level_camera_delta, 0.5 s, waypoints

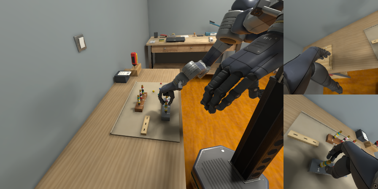R 103 481 634, 0 100 0, -88 0 47, 19, tips 15 30 124, 24 64 125, 6 64 126, -10 40 64, -22 39 58. L 189 195 259, 0 100 0, 99 0 15, 96, tips 15 12 123, 21 -106 124, 4 -106 125, -13 -107 122, -28 -104 102. Base. Camera 1402, -4 55 84, 100 8 0

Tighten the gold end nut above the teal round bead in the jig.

R499499503499401500501t500501500i500500500m500500500r500500502l500500502 L500500501500500500500 B500500500
